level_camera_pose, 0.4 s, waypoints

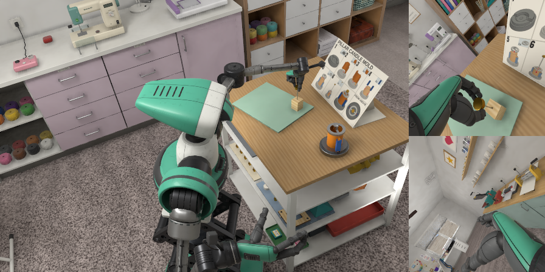R 90 857 573, 67 -9 73, 74 4 -67, 96, tips 15 -12 123, 21 106 124, 4 106 125, -13 107 122, -28 104 102. L 325 1215 1639, 0 100 0, 15 0 -99, 25, tips 15 -23 125, 24 -63 126, 6 -64 126, -10 -40 66, -22 -39 60. Base. Camera 1369, -9 67 74, 99 14 0
R522714393567491573574504433096t500500500i500500500m500500500r500500500l500500500 L581804660500600500515500401025t500500500i500500500m500500500r500500500l500500500 B500500500

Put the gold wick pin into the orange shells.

L581801660500600500515500401008t501484496i499507497m500504497r500500497l501499497
